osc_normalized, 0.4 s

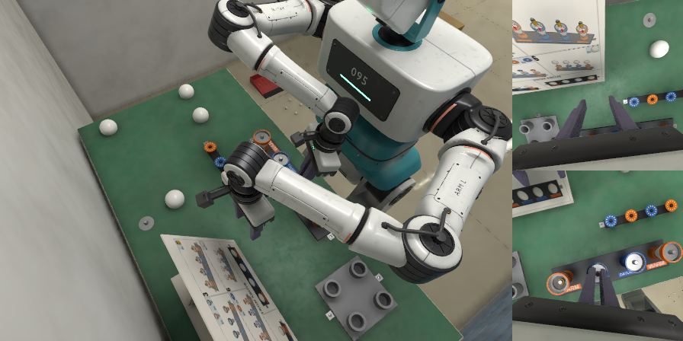R 283 33 100, 18 -8 -98, -40 -92 0, 11. L 490 80 148, 0 0 -100, 0 -100 0, 54. Base. Camera 639 329 848, -30 -44 -85, -84 54 1

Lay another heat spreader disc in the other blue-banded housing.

[0.003, 0.000, -0.055, -0.001, -0.001, 0.000, 0.60, 0.000, 0.000, 0.000, 0.000, 0.000, 0.000, 0.15, 0.000, 0.000, 0.000]
